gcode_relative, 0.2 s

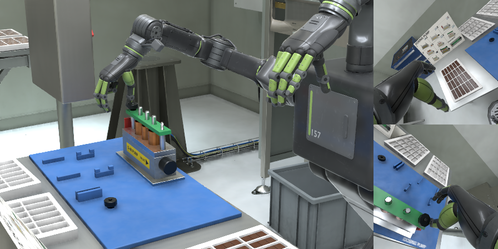R 448 -455 161, 0 -1 -100, 100 -2 0, 49, tips 10 14 124, 24 78 125, 6 78 125, -10 40 66, -22 39 60. L 372 207 343, 0 0 -100, -100 0 0, 96, tips 15 12 123, 21 -106 124, 4 -106 125, -13 -107 122, -28 -104 102. Base. Camera 1030 991 625, -46 -83 -32, -87 49 -1

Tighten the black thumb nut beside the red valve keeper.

T1 G91 G1 X-6.7 Y0.7 Z-0.7 A0.0 B0.0 C0.0 S56.6
T1 M100 (thumb) 2.9 -1.5 -0.2
T2 G91 G1 X-0.5 Y0.2 Z0.1
M100 (base) 0.0 -0.2 0.0
